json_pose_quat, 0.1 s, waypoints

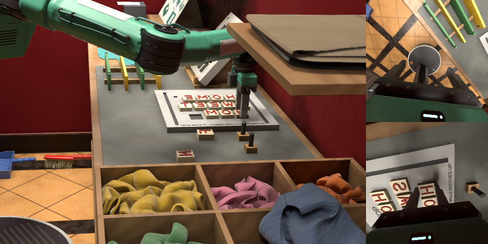R 603 -515 44, 0 0 -100, -47 -88 0, 41. L 359 83 284, 0 0 -100, 17 -99 0, 110. Base. Camera -531 -1686 636, 58 73 -37, 80 -60 4
{"right": {"position": [0.603, -0.515, 0.044], "rotation": [0.002, 0.971, -0.240, 0.000], "gripper": 0.041}, "left": {"position": [0.359, 0.083, 0.284], "rotation": [0.001, 0.997, 0.083, -0.002], "gripper": 0.110}, "base": [0.000, 0.000, 0.000]}

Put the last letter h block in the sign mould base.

{"right": {"rotation": [-0.004, 0.971, -0.238, 0.001], "gripper": 0.056}}
